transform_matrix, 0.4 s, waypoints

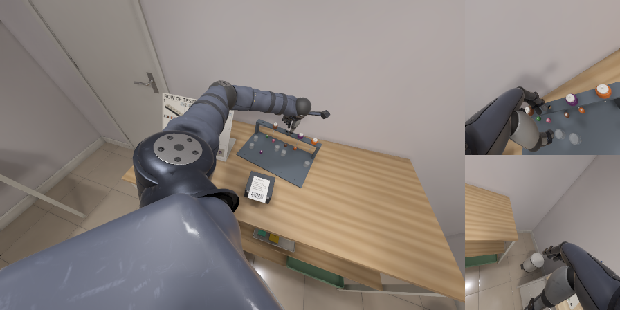R 352 -437 525, 0 0 -100, 100 0 0, 96, tips 15 -12 123, 21 106 124, 4 106 125, -13 107 122, -28 104 102. L 632 477 177, 0 0 -100, -66 -75 1, 37, tips 15 -21 124, 24 -72 125, 7 -73 125, -10 -40 66, -21 -39 60. Base. Head 63 51. Camera 85 68 725, 29 56 -77, 89 -46 0
right matrix: 0.000 1.000 0.000 0.352 1.000 0.000 0.000 -0.437 0.000 0.000 -1.000 0.525; gripper: 0.096; thumb: 0.015 -0.012 0.123; index: 0.021 0.106 0.124; middle: 0.004 0.106 0.125; ring: -0.013 0.107 0.122; little: -0.028 0.104 0.102
left matrix: 0.747 -0.664 -0.005 0.632 -0.664 -0.747 -0.003 0.477 -0.002 0.006 -1.000 0.177; gripper: 0.037; thumb: 0.015 -0.021 0.124; index: 0.024 -0.072 0.125; middle: 0.007 -0.073 0.125; ring: -0.010 -0.040 0.066; little: -0.021 -0.039 0.060
base: 0.000 0.000 0.000
head: 1.094 0.886

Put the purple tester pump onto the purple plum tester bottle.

right matrix: 0.000 1.000 0.000 0.352 1.000 0.000 0.001 -0.437 0.001 0.000 -1.000 0.525
left matrix: 0.632 -0.775 0.000 0.700 -0.775 -0.632 -0.002 0.459 0.001 0.001 -1.000 0.166; gripper: 0.036
head: 1.092 0.885
